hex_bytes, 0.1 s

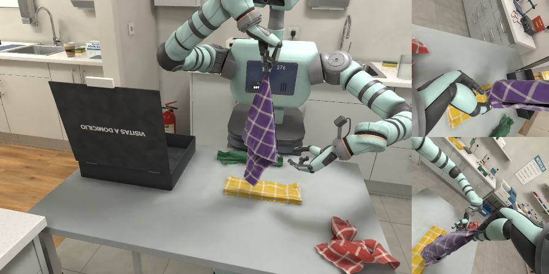R 163 193 823, 0 100 0, 89 0 -45, 0, tips 10 36 105, 15 43 106, 6 37 54. L 256 433 788, -67 18 72, 42 -71 57, 12, tips 13 -22 104, 13 -56 105, 5 -37 62. Base. Camera 598, 0 43 90, 100 -1 0

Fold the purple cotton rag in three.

7FE8067FD80280181DFFF8008008008008008008008008007FE8037F9811805805D9B800800800800800800800800800800800800
